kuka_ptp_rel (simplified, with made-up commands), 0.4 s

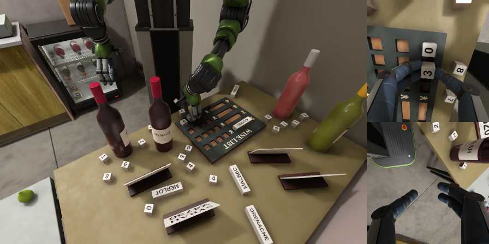R joints -2 -61 144 0 -104 2, 110 -221 1015, 33 -1 -95, 95 0 33, 37, tips 0 -28 146, 12 26 146, -12 26 146. L joints -24 -32 110 34 -99 59, 172 113 871, 0 0 -100, -81 -58 0, 20, tips 0 19 145, 12 -18 146, -12 -18 146. Torso joints 800. Base. Camera 719 86 1389, -70 -1 -72, 0 100 -1

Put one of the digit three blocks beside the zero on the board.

R: GRIP(37.5)
L: PTP_REL {A1 0.18, A2 0.73, A3 -1.24, A4 0.01, A5 0.61, A6 0.00}
L: GRIP(5.0)
